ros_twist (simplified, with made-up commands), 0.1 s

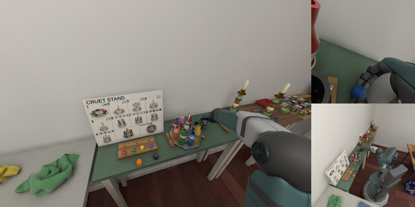R 658 156 17, 2 5 -100, 98 17 3, 28, tips 15 26 125, 24 69 126, 6 70 126. Base. Camera 19 214 571, 74 38 -55, 46 -89 0

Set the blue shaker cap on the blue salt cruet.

twist: {linear: {x: 0.000, y: 0.000, z: 0.000}, angular: {x: 0.00, y: 0.00, z: 0.00}}
gripper: {position: 0.012}
thumb: {thumb_x: 0.000, thumb_y: 0.000, thumb_z: 0.000}
index: {index_x: 0.000, index_y: 0.000, index_z: 0.000}
middle: {middle_x: 0.000, middle_y: 0.000, middle_z: 0.000}
cmd_vel: {linear: {x: 0.000, y: 0.000}, angular: {z: 0.00}}
